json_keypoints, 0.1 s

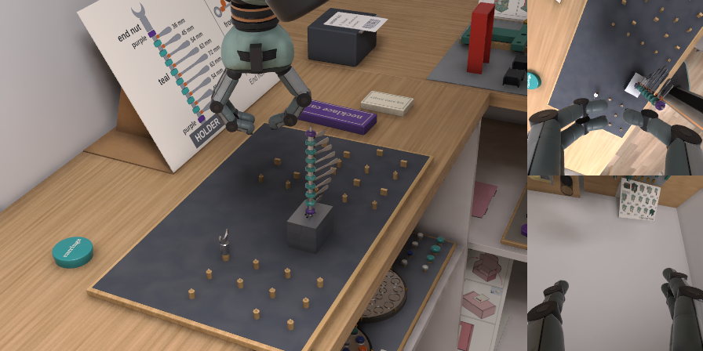R 103 -430 1647, 79 -46 -39, 52 85 5, 126, tips 0 -75 146, 12 74 147, -12 74 147. L 331 452 1015, 0 0 -100, -40 -91 0, 18, tips 0 18 129, 12 -17 131, -12 -16 131. Base. Camera -568 797 1537, 80 -30 -53, -38 -92 -5
{"right": {"points": [7.4, -374.0, 1694.5, 64.6, -491.7, 1643.5, 140.9, -367.3, 1651.2], "thumb": [0.0, -74.9, 145.6], "index": [11.5, 73.6, 146.7], "middle": [-11.5, 73.6, 146.7]}, "left": {"points": [331.4, 452.5, 1135.1, 323.4, 435.2, 1015.1, 338.7, 469.6, 1015.0], "thumb": [0.0, 18.1, 129.4], "index": [11.5, -16.7, 130.7], "middle": [-11.5, -16.4, 130.5]}, "base": [0.0, 0.0, 0.000]}

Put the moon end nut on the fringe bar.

{"right": {"points": [7.0, -374.1, 1694.5, 64.2, -491.8, 1643.4, 140.5, -367.5, 1651.3]}, "left": {"points": [331.8, 485.2, 1103.5, 320.9, 469.1, 983.6, 341.7, 500.9, 983.5], "thumb": [0.0, 18.4, 129.3], "index": [11.5, -16.5, 130.7], "middle": [-11.5, -16.0, 130.2]}}
